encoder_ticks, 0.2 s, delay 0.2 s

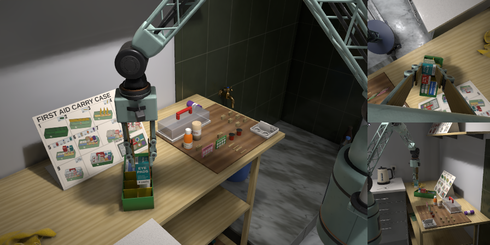R joints -47 37 101 0 43 83, 562 563 214, 0 0 -100, 59 81 0, 44. Torso joints 165. Camera -123 1015 847, 62 -58 -52, -69 -73 0
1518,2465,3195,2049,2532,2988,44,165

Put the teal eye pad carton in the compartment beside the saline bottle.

1516,2479,3201,2049,2511,2991,40,165
